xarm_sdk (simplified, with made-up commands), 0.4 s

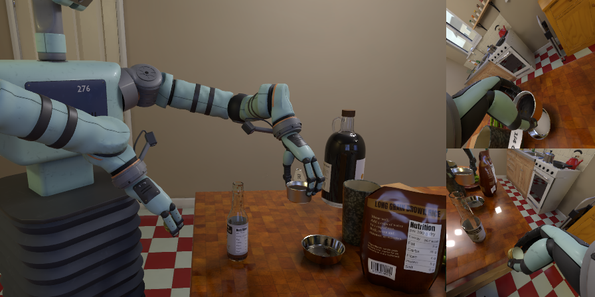R 408 28 128, -18 50 -85, 96 -11 -27, 21, tips 13 22 104, 19 56 105, 3 55 105. L 558 261 173, 1 1 -100, -97 24 -1, 49, tips 12 -8 104, 18 -70 105, 3 -70 105. Camera 878 -349 429, -64 73 -25, 75 66 0
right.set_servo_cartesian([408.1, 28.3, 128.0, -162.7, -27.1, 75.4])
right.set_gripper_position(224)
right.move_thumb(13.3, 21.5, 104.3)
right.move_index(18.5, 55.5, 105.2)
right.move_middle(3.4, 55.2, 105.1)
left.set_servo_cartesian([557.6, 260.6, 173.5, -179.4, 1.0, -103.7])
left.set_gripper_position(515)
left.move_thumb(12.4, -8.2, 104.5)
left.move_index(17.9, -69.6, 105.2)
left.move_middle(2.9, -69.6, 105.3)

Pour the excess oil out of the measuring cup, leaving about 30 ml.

right.set_servo_cartesian([408.2, 28.2, 128.0, -162.7, -27.1, 75.4])
right.set_gripper_position(67)
right.move_thumb(15.2, 42.5, 97.3)
right.move_index(17.4, 42.6, 101.1)
right.move_middle(3.6, 47.7, 102.8)
left.set_servo_cartesian([543.6, 241.1, 189.0, -179.8, 0.7, -121.3])
left.set_gripper_position(359)
left.move_thumb(12.9, -25.0, 102.5)
left.move_index(17.5, -57.9, 104.1)
left.move_middle(3.1, -63.0, 104.3)
